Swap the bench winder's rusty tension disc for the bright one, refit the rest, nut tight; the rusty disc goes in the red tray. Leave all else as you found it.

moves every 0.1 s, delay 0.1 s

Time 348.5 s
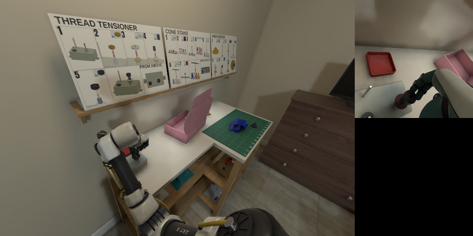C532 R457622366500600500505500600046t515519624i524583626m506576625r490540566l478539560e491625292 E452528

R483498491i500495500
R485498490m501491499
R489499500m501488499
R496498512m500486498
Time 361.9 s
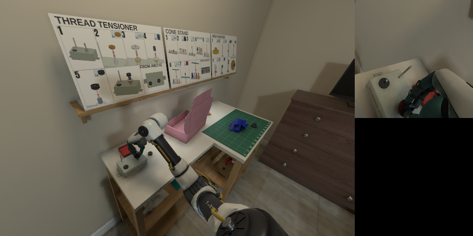C532 R456627371500600500403500523009t515533625i524557626m506557625r490540566l479539560e526619317 E452528

Rt501503499i499496498m500499499
Rt501509498i499493498m500499499r500500498l500500498
R500496499t501508498i499494498r500500497
R500489499i499495499l500500497
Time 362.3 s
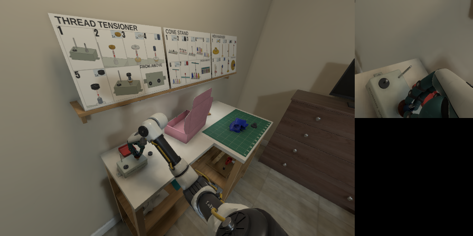C532 R456627371500600500403500523007t515533624i524556626m507554625r490540566l479539559e526619317 E452528

R500482499r500500497
R501479498r500500497l500500498
R502478499500501501500t501505499l500501498
R505481503500504501500i499494498r500501498
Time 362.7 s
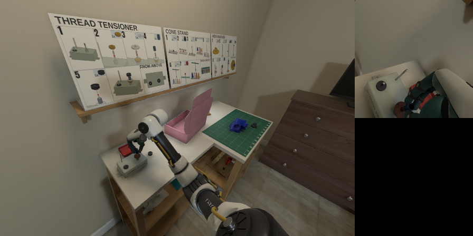C532 R456622371500600500403500523006t515534624i524556626m507555625r490540562l479539556e525617319 E452528

R510486509500509500500m500498499l500501499
R520492518500516500500t501506499
R528499526500523500500
R535510532500528500500t502507498l501500499
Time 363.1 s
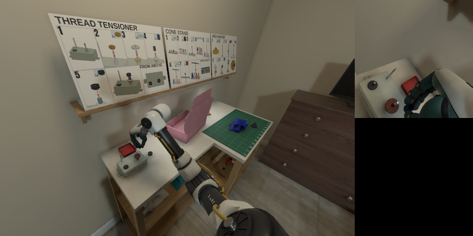C532 R461617375499600500406499535006t514533624i525555626m507554625r490541560l478540555e530614322 E452528

R535519533500529500500r500500499
R532529530500527500500t502507498
R527535525500523500500i498494498r500501499l500500499
R520539519501517500500
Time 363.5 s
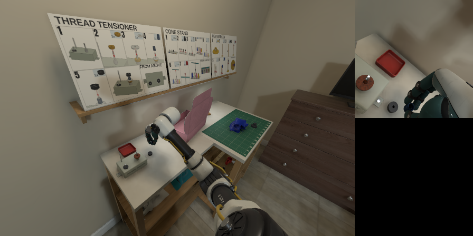C532 R474624388499600499427500568006t514534624i525555626m507554625r490541560l479540554e542613321 E452528

R513538512501511499500r499501499
R506533505501506499500
R503525501
R501517499
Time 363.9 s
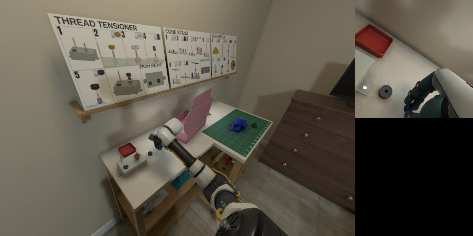C532 R481640394500600500440500580006t514534624i524555626m507554625r490542559l479540553e544617316 E452528

R500511498
hold
hold
Rt503506498
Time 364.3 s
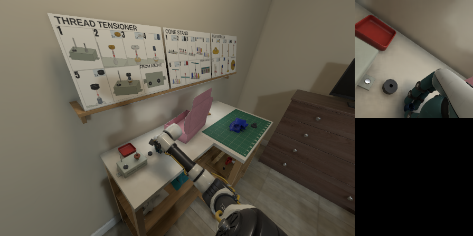C532 R481646395500600500441500580006t514534624i524555626m507554625r490542559l478540553e544619315 E452528

Rt501503499i499498499m500499499
Rt500499500i500501500m500501500
Rt500498500i500503500m500503500
Rt500496500i500504500m500505500
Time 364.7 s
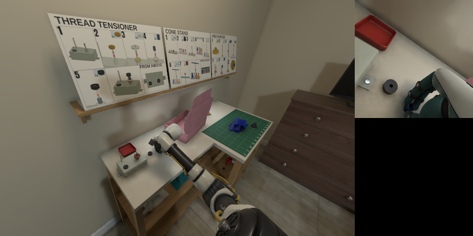C532 R481646395500600500440500580007t514533624i524556626m507554625r490542559l478540553e544619314 E452528

R500498499t500487500i501515499m500516500r500500502l500500502
Rt500483500i499520499m500520500r500498503l500500503
Rt501489500i499516499r500498504
Ri499507500r500498504l500500503
